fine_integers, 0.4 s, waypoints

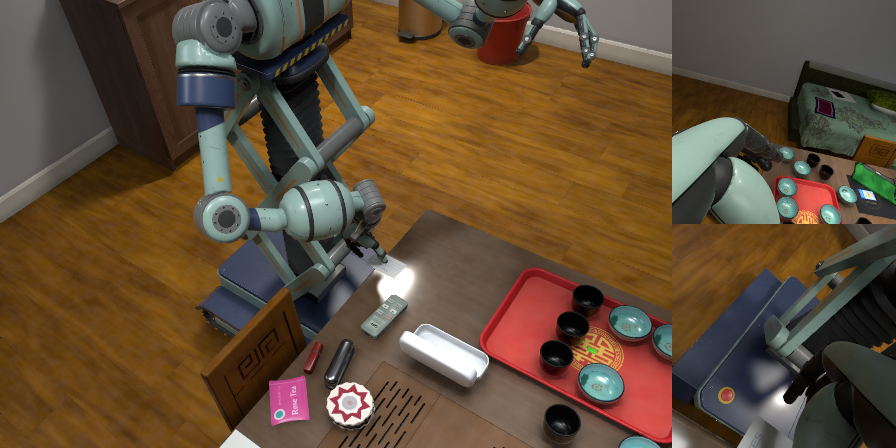R 318 -115 -3, 38 16 -91, -92 7 -38, 44, tips 15 6 124, 15 86 125, 6 44 74, -10 40 67. L 584 126 491, 18 -72 -67, -96 -29 5, 96, tips 15 12 123, 21 -106 124, 4 -106 125, -13 -107 122. Camera 901 -897 1090, -47 53 -71, 80 60 -8
31781,-11481,-306,-18924,19745,-2174,4368,1464,609,12403,1519,8598,12542,594,4354,7424,-977,4025,6650,58390,12629,49088,20091,-14538,8398,9600,1501,1195,12310,2112,-10563,12425,395,-10617,12531,-1257,-10692,12153

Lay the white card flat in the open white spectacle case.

31731,-11536,-249,-18623,19573,-2504,3815,1594,1156,12396,1519,8298,12542,594,4352,7358,-978,4101,6606,58401,12621,49081,20089,-14539,8409,9600,1500,1195,12310,2112,-10563,12425,395,-10616,12531,-1257,-10692,12153
